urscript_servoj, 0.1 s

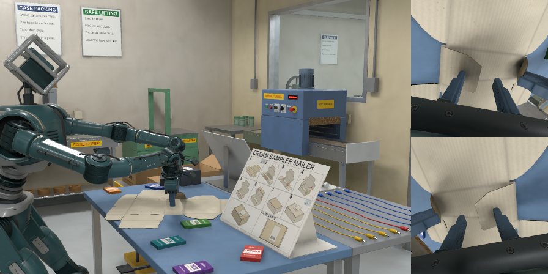R joints 69 18 -69 63 85 -72 44, 583 -30 854, 5 46 -89, -9 -88 -46, 50. L joints 79 22 -88 52 110 -72 17, 597 100 855, -5 -46 -89, -10 -88 47, 50. Torso joints 364. Base. Camera 573 -1798 1327, 8 99 -13, 100 -8 -1
servoj([1.1968, 0.3116, -1.2097, 1.0918, 1.4834, -1.2652, 0.7617]) # right
rq_move(140) # right
servoj([1.3805, 0.3848, -1.5396, 0.9008, 1.9213, -1.2539, 0.3035]) # left
rq_move(140) # left
set_torso([0.364])
set_base([0.000, 0.000, 0.0000])

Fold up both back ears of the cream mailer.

servoj([1.1783, 0.2864, -1.2233, 1.0568, 1.4750, -1.2343, 0.7462]) # right
servoj([1.3523, 0.3600, -1.5398, 0.8745, 1.9112, -1.2302, 0.2934]) # left
